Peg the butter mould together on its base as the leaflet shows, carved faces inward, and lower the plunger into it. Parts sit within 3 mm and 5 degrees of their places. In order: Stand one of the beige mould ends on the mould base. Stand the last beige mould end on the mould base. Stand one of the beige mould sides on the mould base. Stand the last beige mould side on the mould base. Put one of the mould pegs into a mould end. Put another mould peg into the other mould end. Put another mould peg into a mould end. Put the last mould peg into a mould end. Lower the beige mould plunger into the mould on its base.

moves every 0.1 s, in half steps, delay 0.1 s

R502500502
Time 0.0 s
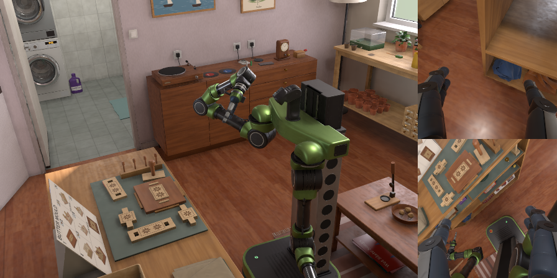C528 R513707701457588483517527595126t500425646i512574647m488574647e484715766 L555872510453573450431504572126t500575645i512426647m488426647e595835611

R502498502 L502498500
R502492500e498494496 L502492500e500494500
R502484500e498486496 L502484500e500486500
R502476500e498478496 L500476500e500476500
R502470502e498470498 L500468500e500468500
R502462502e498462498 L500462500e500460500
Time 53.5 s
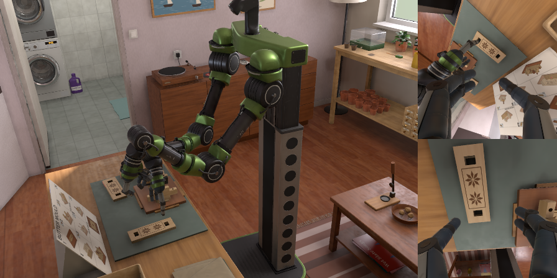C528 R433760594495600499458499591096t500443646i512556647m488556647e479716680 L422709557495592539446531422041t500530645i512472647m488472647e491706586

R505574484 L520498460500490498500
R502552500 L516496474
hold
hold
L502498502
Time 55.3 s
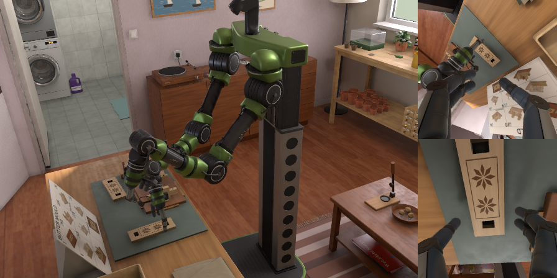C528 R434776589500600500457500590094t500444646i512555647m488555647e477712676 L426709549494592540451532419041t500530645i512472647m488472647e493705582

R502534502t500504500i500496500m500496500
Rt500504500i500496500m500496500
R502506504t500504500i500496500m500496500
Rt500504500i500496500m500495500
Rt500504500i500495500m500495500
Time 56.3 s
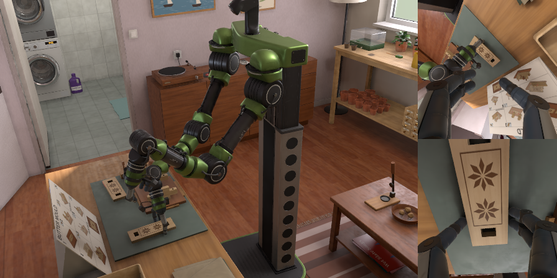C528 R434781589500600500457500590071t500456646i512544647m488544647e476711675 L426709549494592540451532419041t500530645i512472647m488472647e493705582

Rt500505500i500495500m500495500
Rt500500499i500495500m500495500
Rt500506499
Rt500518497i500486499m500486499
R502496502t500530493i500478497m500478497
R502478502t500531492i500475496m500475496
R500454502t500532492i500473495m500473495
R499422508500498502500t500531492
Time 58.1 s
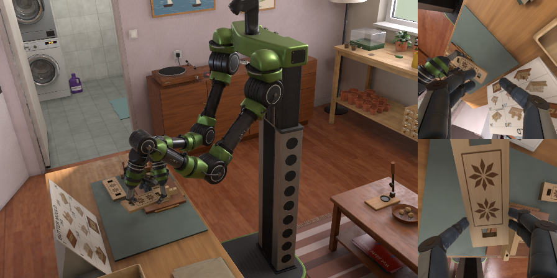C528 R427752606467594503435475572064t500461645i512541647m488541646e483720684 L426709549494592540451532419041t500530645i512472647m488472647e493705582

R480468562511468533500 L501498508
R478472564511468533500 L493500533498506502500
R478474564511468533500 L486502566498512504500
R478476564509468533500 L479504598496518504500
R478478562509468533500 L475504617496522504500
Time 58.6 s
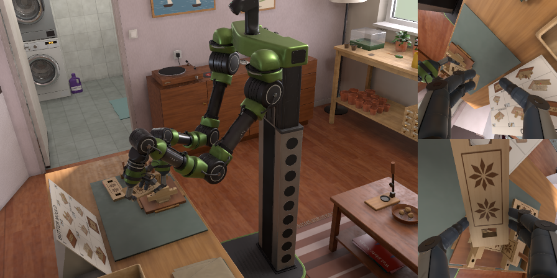C528 R421745619444583499429453552064t500461645i512541647m488541646e488726692 L424709553494592539449531420041t500530645i512472647m488472647e493707584

R478480564509468535500 L472506627496524504500
R478482562509468535500 L470508629498526504500
R478484562509468535500 L470508629500526502500
R478486562509468533500 L470506629500526502500
R478490564509468533500 L470506631500526500500
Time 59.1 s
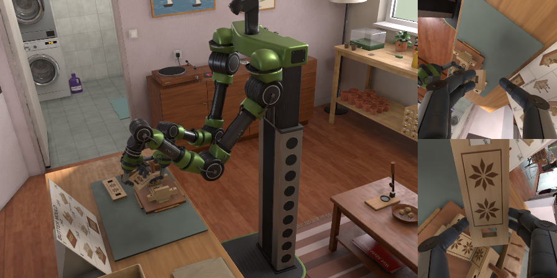C528 R416741632426567488433432531064t500461645i512541647m488541646e494731704 L418711579498592538434528430041t500530645i512472647m488472647e491711597

R478492564509468533500 L470506631502528500500
R478492564509468535500 L472506629502528498500
R478494562509468535500 L472508629502526498500
R478496562507470533500 L472510629502526496500
R477498560507470531500 L472514627502524496500
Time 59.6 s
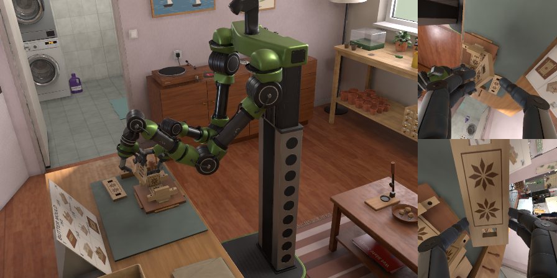C528 R410739645417548472447416511064t500461645i512541647m488541647e503735717 L412713607507592538422529444041t500530645i512472647m488472647e487712609

R479500554507474530500 L477522621501522494500
R484502546506478526500 L484536608502518496500
R491502529506486518500 L495550581502512498500
R497500514 L505558554
L509544527
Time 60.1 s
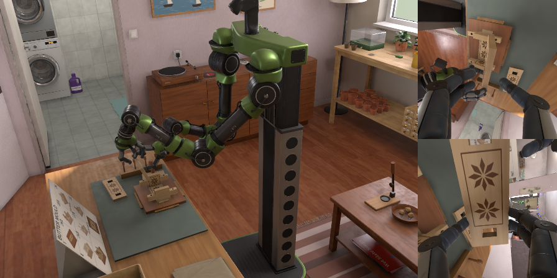C528 R406739655415533459464407498064t500461645i512541647m488541647e511737726 L407719631516592537415532457041t500530645i512472647m488472647e485711621

hold
hold
hold
hold
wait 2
R504498498 L504498496
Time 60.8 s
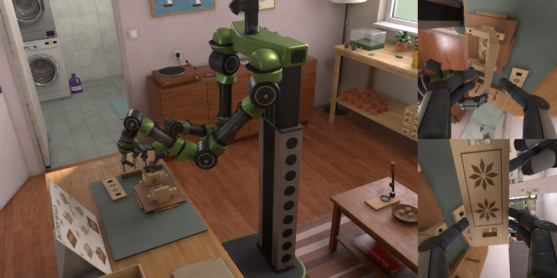C528 R406739656415533458466406497064t500461645i512541647m488541647e512737726 L408725635516591537415532458041t500530645i512472647m488472647e488713622

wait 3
R502498500
hold
hold
L505520506502502498500t500495500i500505500m500505500
L507538511502504496500
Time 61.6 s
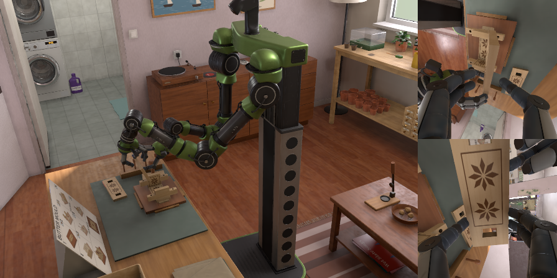C528 R406739656415533458466406497064t500461645i512541647m488541647e512737726 L408725634516591537415532458041t500529645i512472647m488472647e488713622

L509542513t500495500i500505500m500505500
L507530511t500495500i500505500m500505500
L507516507t500495500i500505500m500505500
Lt500495500i500505500m500505500
Lt500495500i500505500m500505500
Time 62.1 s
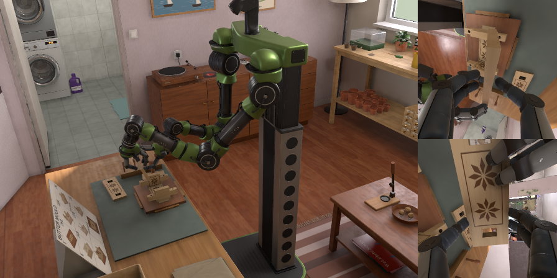C528 R406739656415533458466406497064t500461645i512541647m488541647e512737726 L409732637519591537415534460025t500521645i512479647m488479647e490715623

L502500500t500495500i500505500m500505500
Lt500495500i500505500m500505500
Lt500495500i500505500m500505500
Lt500495500i500505500m500505500
Lt500499500i500505500m500505500
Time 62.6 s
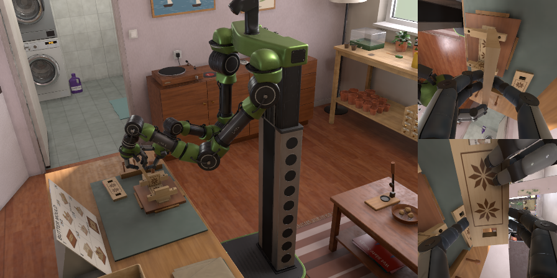C528 R406739656415533458466406497064t500461645i512541647m488541647e512737726 L409732637519591537415534460012t500515646i512486647m488486647e490716623

R502498500 Lt500495498i500505498m500504498
R502498500498500500500 Lt500484492i500512494m500512494
Lt500473485i500519490m500519490
Lt500472483i500521489m500521489
Lt500473485m500521490
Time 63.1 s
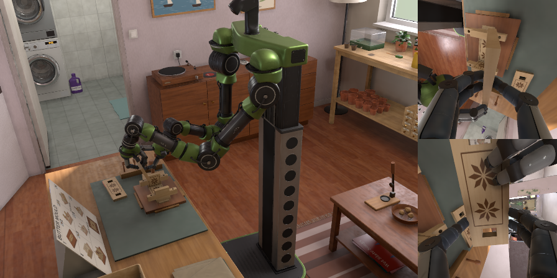C528 R406739655415532458466406497064t500461645i512541647m488541647e512737726 L409732637519591537415534460008t500513644i512488646m488488646e490716623

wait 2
Rt500516497i500486498m500486498
R504498502t500499500i500499500m500499500
Rt500499500i500501500m500501500
R506498503t500498500i500503500m500503500
R521492510t500498500i500504500m500504500
R536484519500502500500t500491500i500508500m500508500
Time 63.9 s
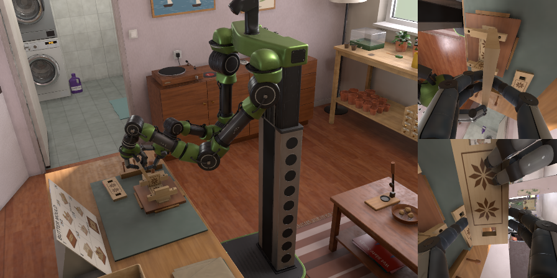C528 R406739656415532458466406497069t500458645i512544647m488544647e512737726 L409732637519591537415534460008t500512644i512488646m488488646e490716623

R541478526491512495500t500483500i500514500m500514500
R533478529483528490500t500486501i500511500m500511500 L502498500
R509482527472544482500 L498510498501500510500
R482488520466556479500i500502500m500502500 L493524493500500520500
R463494513462564475500 L491540489497500530500
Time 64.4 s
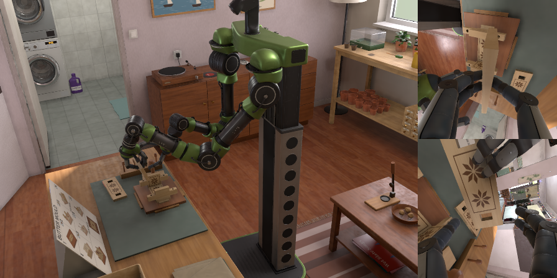C528 R411735662411534470460409514098t500442646i512556647m488556647e516737729 L409733637516591537414532460008t500512644i512488646m488488646e491716623

R455500510460566476500t500501500 L489548485497502536500
R451502511460566476500 L489562485496502541500
R449504511460566476500 L489576485496502539500
R449506511459566474500 L493592489497500530500
R447510511459566474500 L497600494498500522500
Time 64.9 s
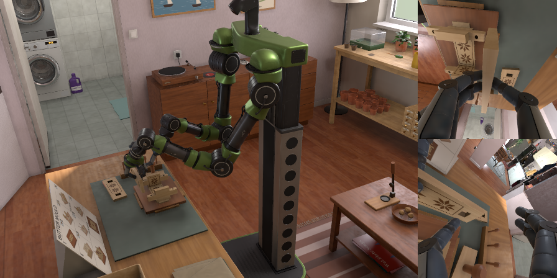C528 R401736665412547502463428559097t500443646i512557647m488557647e506736722 L405746634492593535408507460008t500512644i512488646m488488646e504725622

R447512511459566474500 L502598498
R447514511460566476500 L508586501
R447516513460566476500 L517562506
R447518515460566476500 L525538512
R447520515460566476500 L523518510
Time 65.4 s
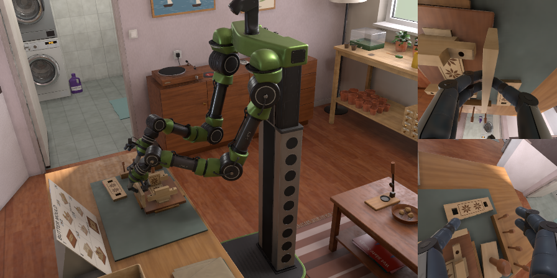C528 R389740668430567525490456589097t500443646i512557647m488557647e493733713 L406765633486593535408501460008t500512644i512488646m488488646e514730622

R447522515460566476500
R447524515460566476500 Lt500475486m500522489
R445526515460566476500
R445530515460566476500
R445532517460566476500
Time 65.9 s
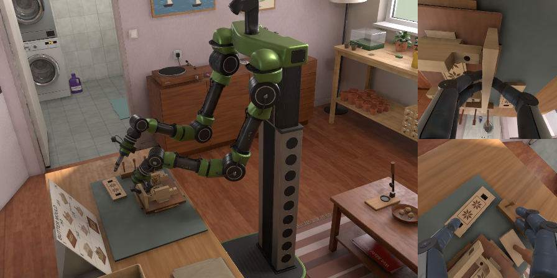C528 R377746671459586530531482593097t500443646i512557647m488557647e479728708 L408766634486593534408500460008t500512644i512488646m488488646e517731623

R445534517460566476500
R445536517460566476500
R445544517460566476500
R447552517460564478500
R455568516464558479500
